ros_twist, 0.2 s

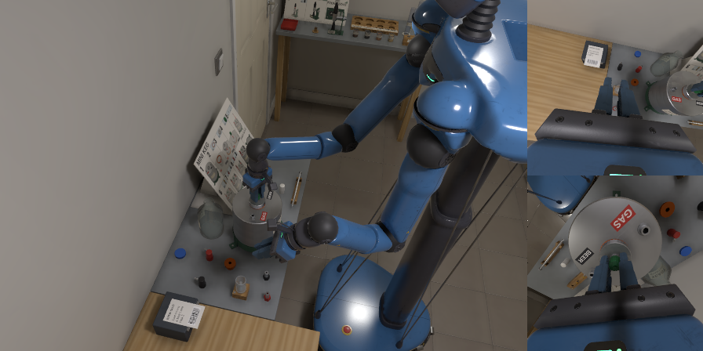R 531 88 233, 0 0 -100, 54 84 0, 19. L 452 389 362, 71 1 -71, 2 -100 0, 15. Base. Camera 316 1017 1355, 14 -67 -73, -97 -23 2

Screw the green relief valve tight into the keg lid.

right_twist: {linear: {x: 0.001, y: 0.000, z: -0.001}, angular: {x: 0.00, y: 0.00, z: -1.82}}
right_gripper: {position: 0.010}
left_twist: {linear: {x: 0.000, y: 0.000, z: 0.000}, angular: {x: 0.00, y: 0.00, z: 0.00}}
left_gripper: {position: 0.014}
cmd_vel: {linear: {x: 0.000, y: 0.000}, angular: {z: 0.00}}
